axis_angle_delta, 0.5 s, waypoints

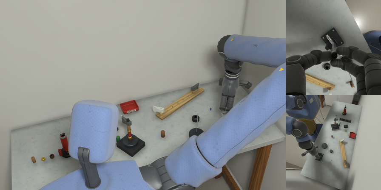R 453 -676 148, 0 0 -100, -76 65 0, 1, tips 0 -13 158, 15 16 160, -15 4 156. Base. Camera -548 7 1211, 74 -21 -64, -32 -95 -5

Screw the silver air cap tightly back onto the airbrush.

position: 0.1 -0.6 0.0; rotation: 0.00 -0.01 -1.00 47.3; gripper: 0.0; thumb: 0.0 1.5 -0.9; index: 0.0 -1.6 -0.8; middle: 0.0 -0.6 -0.3
base: 0.0 0.0 0.0
